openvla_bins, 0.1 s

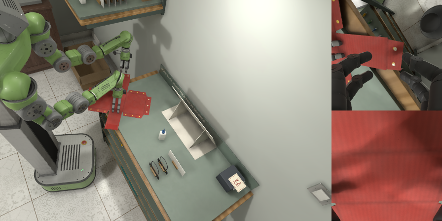R -344 -66 1580, -15 57 81, 8 -81 58, 126, tips 18 -101 127, 18 103 128, -18 103 128, -18 -103 128. L -318 -319 1671, -16 78 61, 2 -61 79, 48, tips 18 32 146, 18 -32 146, -18 -32 146, -18 31 146. Base. Camera 2108, 15 -57 -81

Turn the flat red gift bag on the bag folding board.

128 129 129 128 128 128 255 128 128 128 128 128 128 128 128 128 128 128 128 128 128 128 128 128 128 97 128 128 128 128 128 128 128 128 128 128 128 128 128 128 128
